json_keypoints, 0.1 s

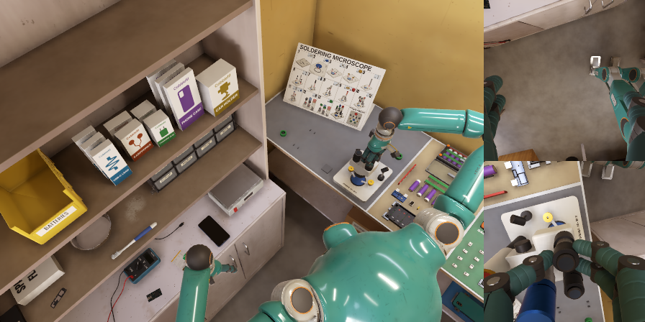R 367 -291 226, -2 3 -100, -16 99 4, 19, tips 0 -18 145, 12 17 146, -12 17 147. L 223 421 205, 0 0 -100, 0 -100 0, 126, tips 0 75 145, 12 -74 147, -12 -74 147. Base. Camera -119 358 1350, 53 -15 -84, -41 -91 -9
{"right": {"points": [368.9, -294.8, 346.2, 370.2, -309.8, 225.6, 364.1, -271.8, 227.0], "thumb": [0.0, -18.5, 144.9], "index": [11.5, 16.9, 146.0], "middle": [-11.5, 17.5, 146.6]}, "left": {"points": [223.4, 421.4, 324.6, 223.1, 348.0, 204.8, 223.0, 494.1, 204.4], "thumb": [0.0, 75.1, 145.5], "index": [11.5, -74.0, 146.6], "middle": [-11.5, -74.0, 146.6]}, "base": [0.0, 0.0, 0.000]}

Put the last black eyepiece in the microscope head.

{"right": {"points": [368.9, -294.9, 341.2, 369.0, -302.6, 220.9, 365.2, -279.0, 221.8], "thumb": [0.0, -4.1, 139.4], "index": [11.5, 6.7, 142.5], "middle": [-11.5, 4.3, 142.0]}, "base": [0.1, 0.0, 0.000]}
